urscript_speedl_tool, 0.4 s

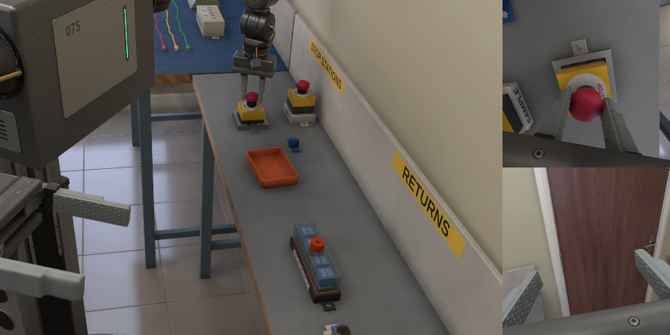R -114 365 405, 99 7 -15, -14 -17 -98, 110. L 51 780 1508, 0 100 0, -98 0 21, 35. Camera 1724, 4 56 83, 100 -6 0

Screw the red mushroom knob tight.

speedl(in_tool([0.000, 0.000, 0.000, 0.00, 0.00, 0.00]), a=5) # right
rq_move(0) # right
speedl(in_tool([0.000, 0.001, 0.000, 0.00, 0.00, 0.14]), a=5) # left
rq_move(196) # left
